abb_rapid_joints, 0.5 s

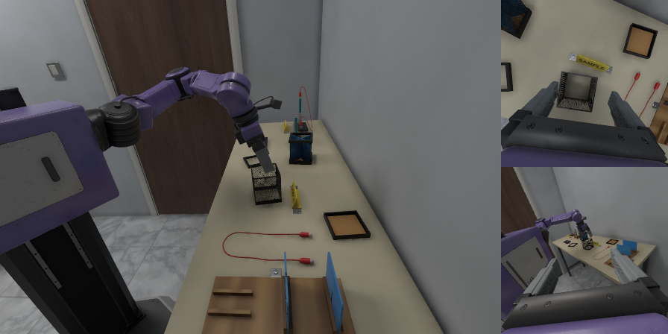R joints 148 104 44 132 2 -68 133, 352 -173 301, 2 100 -7, 100 -3 -4, 94. L joints 64 115 121 130 57 96 35, 364 491 139, 24 23 -94, 70 -72 0, 94. Torso joints 662. Base. Camera 749 7 444, -60 65 -47, 76 64 -9
T_ROB_R: MoveAbsJ [148.1,103.9,43.7,132.1,2.0,-68.4,132.9], vmax, fine, tool0;
T_ROB_R: g_MoveTo 94.0;
T_ROB_L: MoveAbsJ [64.2,114.8,121.4,129.9,56.9,96.0,34.8], vmax, fine, tool0;
T_ROB_L: g_MoveTo 94.0;
Set_torso [662.1];
Set_base [0.0,0.0,0.0];

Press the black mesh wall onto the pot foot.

T_ROB_R: MoveAbsJ [148.1,103.9,43.8,132.1,2.0,-68.3,133.0], vmax, fine, tool0;
T_ROB_L: MoveAbsJ [65.4,118.1,119.6,131.9,58.8,95.1,34.2], vmax, fine, tool0;
Set_base [-0.1,0.0,0.0];
